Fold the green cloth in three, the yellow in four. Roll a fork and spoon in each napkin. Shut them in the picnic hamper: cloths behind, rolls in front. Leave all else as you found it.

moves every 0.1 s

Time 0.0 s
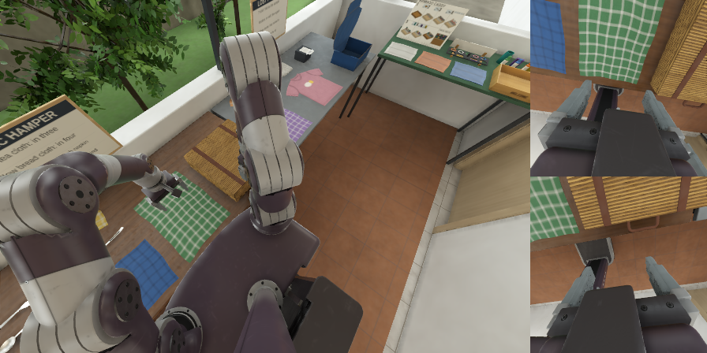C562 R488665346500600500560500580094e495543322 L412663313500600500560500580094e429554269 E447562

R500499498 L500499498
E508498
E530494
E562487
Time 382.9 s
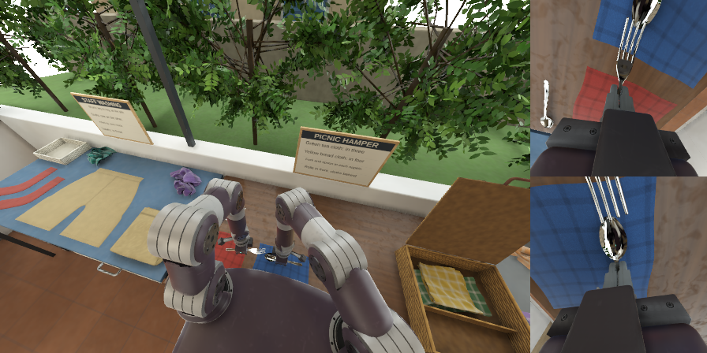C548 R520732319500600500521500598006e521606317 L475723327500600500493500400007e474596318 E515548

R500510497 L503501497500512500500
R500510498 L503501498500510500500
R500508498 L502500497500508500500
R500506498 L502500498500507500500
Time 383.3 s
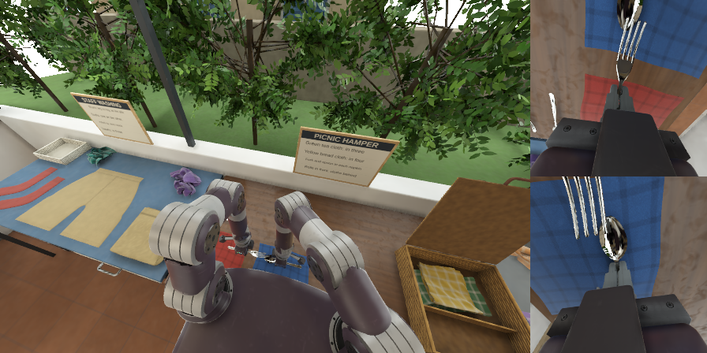C548 R520737318500600500521500598006e520610317 L476723326500600500477500403007e474597318 E515548

R501503498
hold
hold
hold
R500499500500500500510
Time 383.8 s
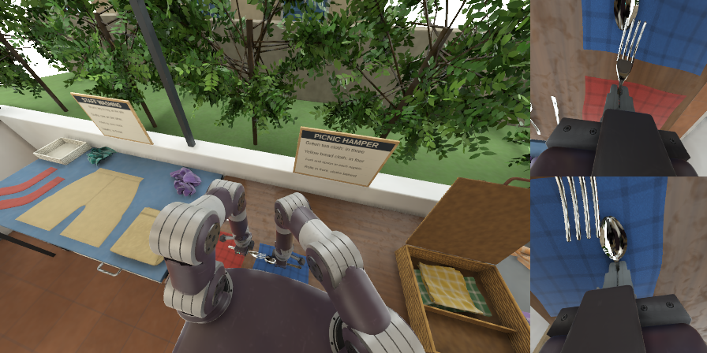C548 R520738318500600500521500598006e520611317 L476724326500600499474500403007e474597318 E515548

R500499500500500500503
R500499499500500500512
hold
R501499499
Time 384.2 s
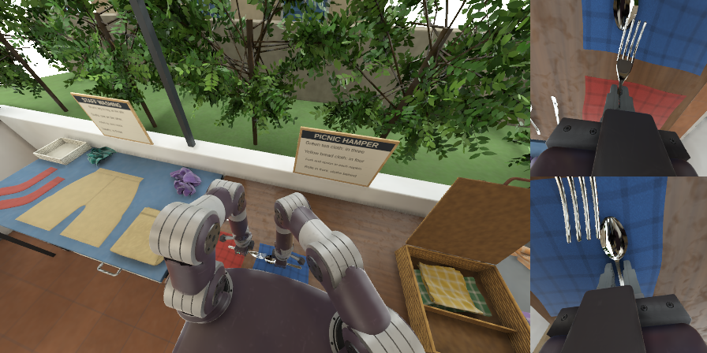C548 R520738318500600500521500598020e520611317 L476724326500600499474500403007e474597318 E515548

hold
R501496499 L501499498
R501490499 L502499498
R502483500 L503499498501500501500
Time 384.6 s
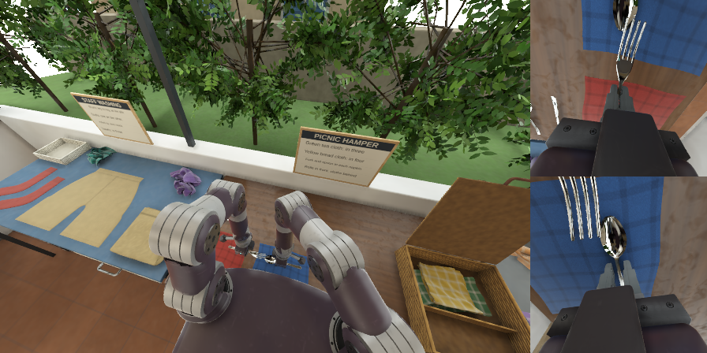C548 R520735318500600500521500598020e520609317 L477724326500600500474500403007e475597318 E515548

R503477499 L505499497
R507477500500501500504 L509499496501500501500
R513481500500502500500 L513499495501500502500
R523486501500503500500 L520499493
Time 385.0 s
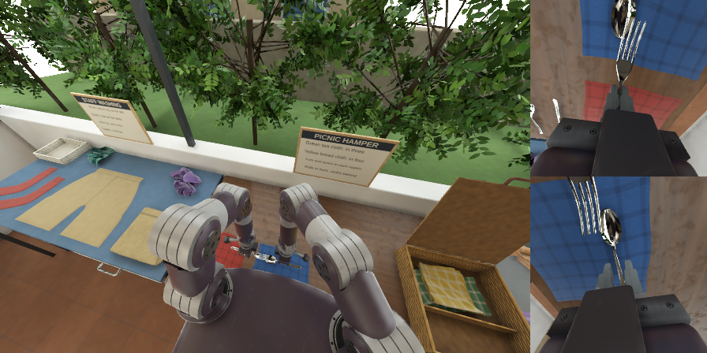C548 R524726319500600500523500597024e524601317 L481724325497600501474500403007e478597315 E515548

R534488502500503500500 L527499490500500502500
R540490503500503500500 L532499488500500502500
R539493502500503499500 L534499487501500502500
R536496501500503499500 L534499487501500502500
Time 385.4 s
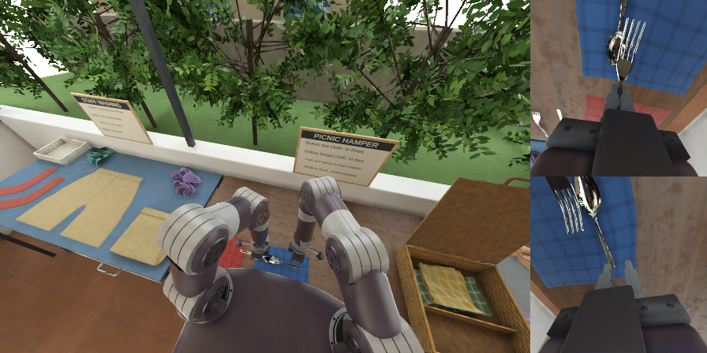C548 R539723320500600500527500596024e537597321 L493724320493600502474500403007e489597310 E515548

R532498500 L533500487500500502500
R529500501 L533502487500501502500
R526501501 L534504488
R521501501500500499505 L531505489500500501500
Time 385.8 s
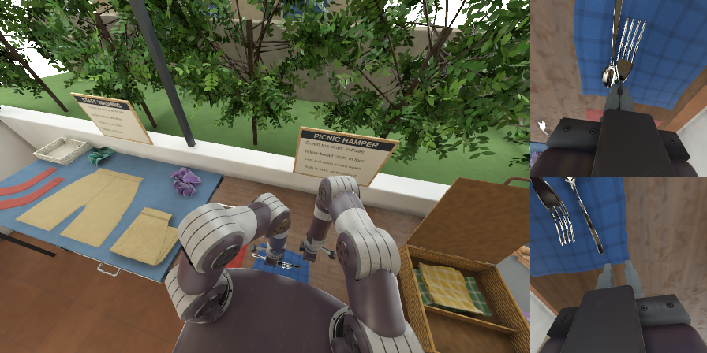C548 R551723321500600500528500596027e550597322 L507725316490599503473500404007e502598306 E515548

R515501501 L525505491500499501500
R510501501 L519506493501500501500
R506502501 L515509494e517509498
R502502501 L511510496e515510502
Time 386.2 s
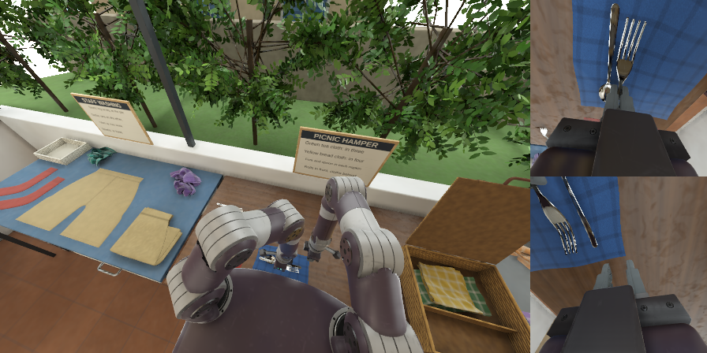C548 R555724321500600500528500596029e555598323 L515728313488599504473500404007e511602304 E515548

R501502501e500502501 L506509497e507509501
R500501500e501502503 L503506499e501507499
Re501501503 L501502499
hold
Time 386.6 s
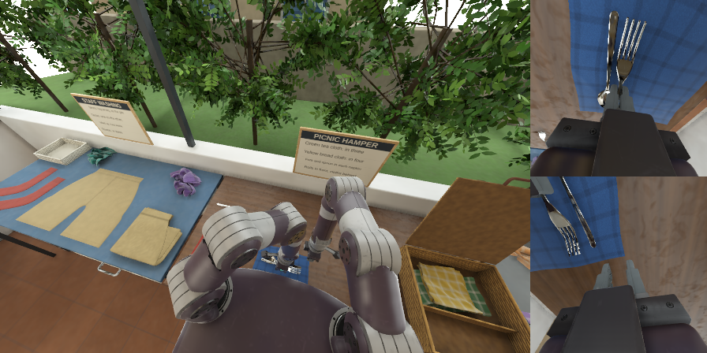C548 R555725322500600500528500596029e555599323 L517731313488599504474500404007e513605304 E515548

hold
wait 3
R498500500 L499499500
L498499500
hold
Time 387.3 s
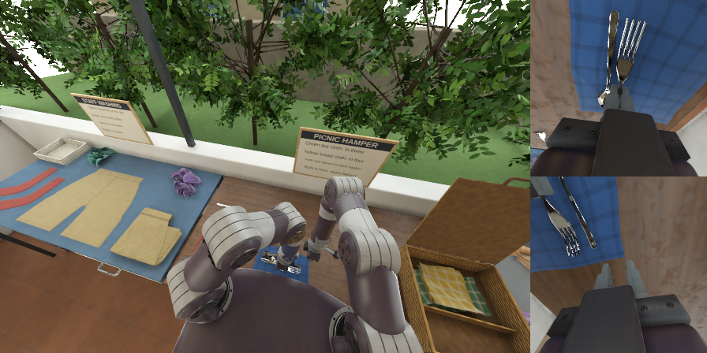C548 R555725322501600500528500596029e554599324 L516731313488599504474500404007e513605304 E515548

hold
hold
L500503500
L500507500500501500500
L500510500500502500500
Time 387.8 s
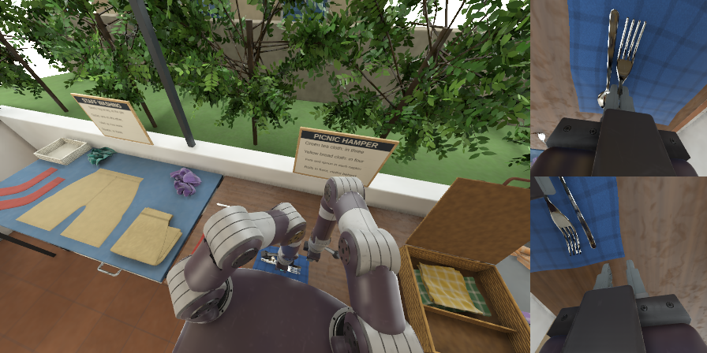C548 R555725322501600500528500596029e554599324 L516733314488599504473500404007e513607304 E515548

L500511501500502500500
L500510501
L500508500500501499500
L499505499
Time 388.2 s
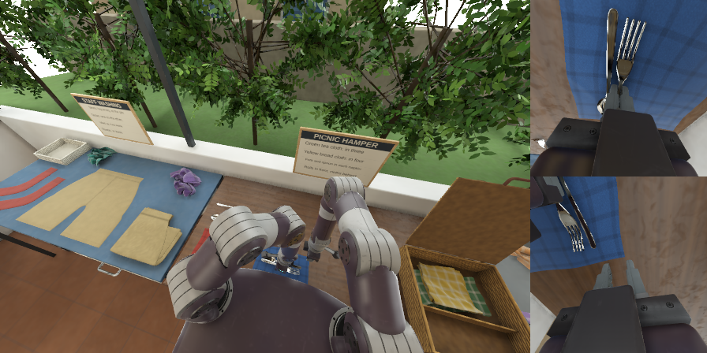C548 R555725322500600500528500596029e554599324 L516737314488599504471500404007e513611305 E515548

L499501500500501500500
L499499499
hold
R500499499 L500499499500500500507
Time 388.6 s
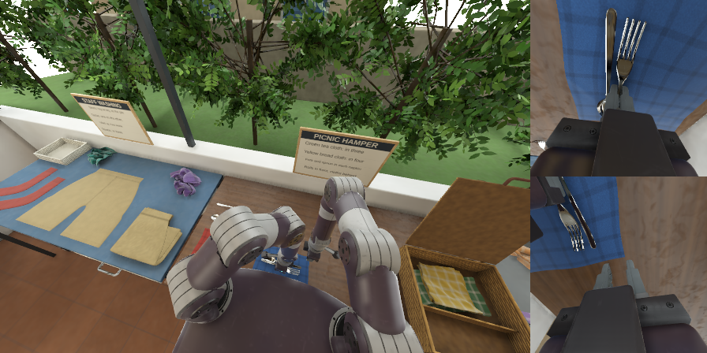C548 R555725322501600500528500596029e554599324 L516738314488599504470500405007e513612305 E515548

hold
L499500500500499500510
L499499500500499500505
L500499499500500500500
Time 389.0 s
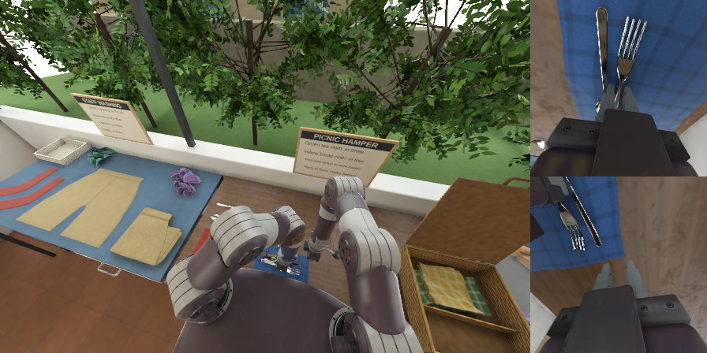C548 R555725322500600500528500596029e555599324 L516738314488599503471500404013e514612305 E515548

L500499499
L499499499500500500504
L499497499
L500493499
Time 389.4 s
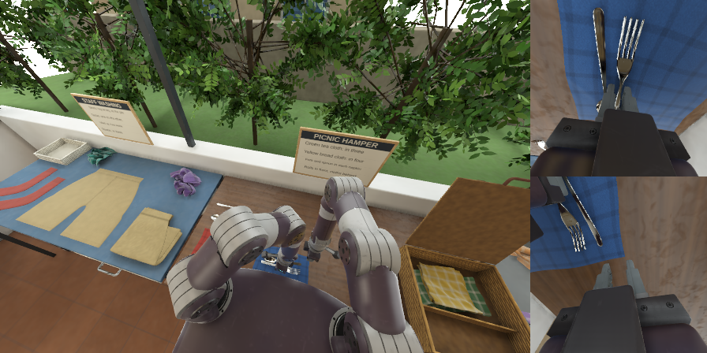C548 R555725322500600500528500596029e554599324 L517737314488599503471500404016e514611305 E515548

L500486499
L500480498
R499499499 L499479498
L497481500500500499506
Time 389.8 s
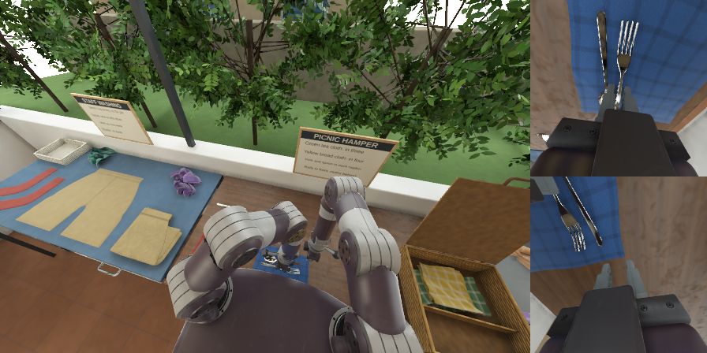C548 R555725322500600500528500596029e554599324 L517730314488599503471500404016e513604304 E515548

R496499500 L491484508499500498500
R494499501 L483487516499499497500
R491499502 L477489523499499497500
R490499502 L474492527499499497500
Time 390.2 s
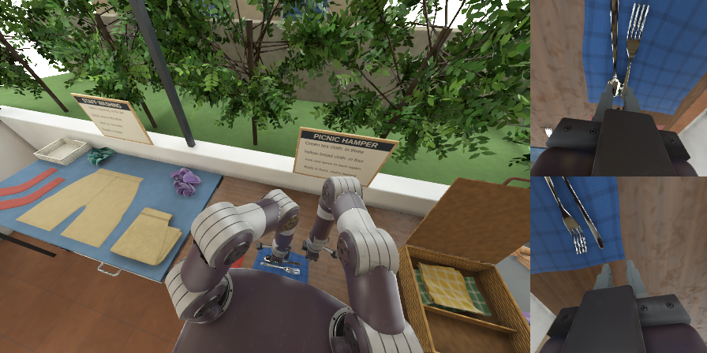C548 R553725322501600500528500596029e552599324 L511724320492600502471500404022e507598311 E515548

R488500503 L477496529499499497500
R488501503 L482501528500500497500
R488502503 L487506527500500497500
R488504502 L491510525500500497506
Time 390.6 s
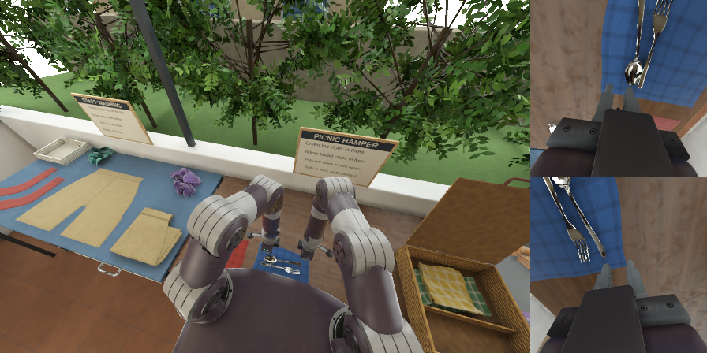C548 R548726324501600500528500596029e548599323 L503725332498600500472500404022e499598323 E515548

R491506501 L495513517500500498500
R495507501 L499513508500500499500
R498507500501500501500 L501511503
R499507499 L501508500
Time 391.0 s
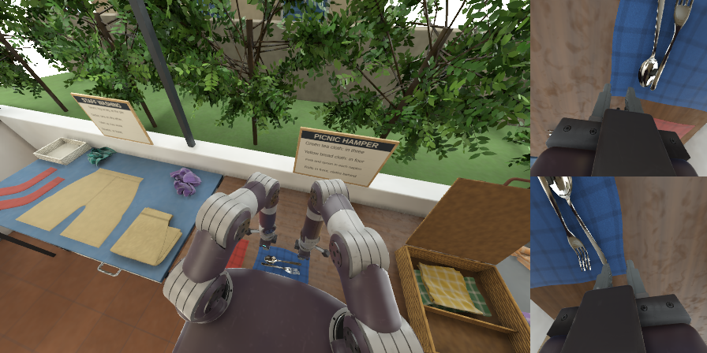C548 R546729324500600500528500596029e545603323 L502730336500600500472500404028e498603328 E515548

L500504499
hold
hold
R500500499
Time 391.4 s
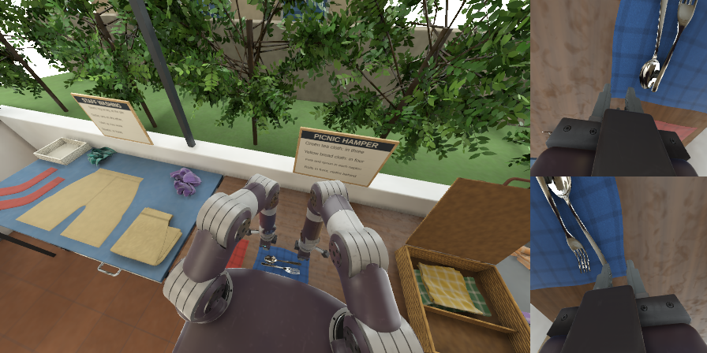C548 R546730324500600500528500596029e545604324 L502731337500600500472500404028e498604328 E515548

hold
R501499501 L501499501 B498500500
R502499504 L503499504 B495501500
R504499506 L504499506 B492502500
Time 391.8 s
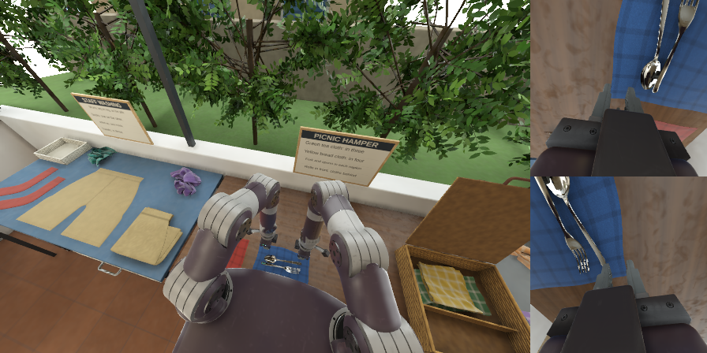C548 R546730325500600500528500596029e546604324 L503731338500600500472500404028e498604329 E515548

R505499507 L505499507 B489503500
R506499510 L506499509 B487504500
R506499511 L506499510 B487504499
R506499510 L506500510 B487504499
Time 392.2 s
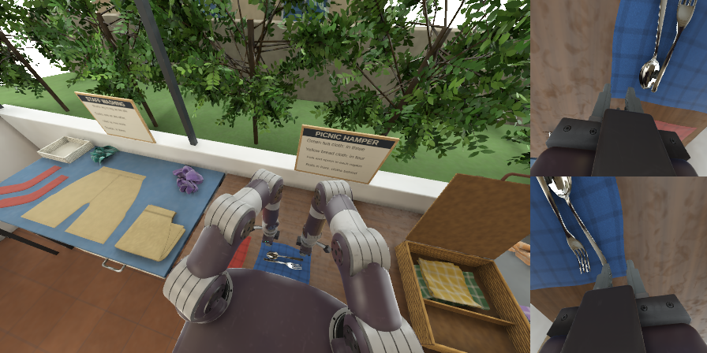C548 R549730330500600500528500596029e549604325 L506731342500600500472500404028e501604334 E515548

R506500510 L506500510 B488503500
R505500508 L505499508 B490503500
R504499505 L503499505 B493502500
hold
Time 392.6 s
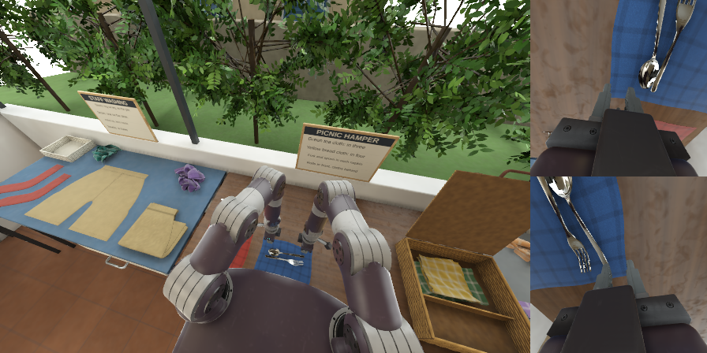C548 R551730333500600500528500596029e551604325 L507731346500600500472500404028e503604338 E515548

hold
L501499500
hold
hold
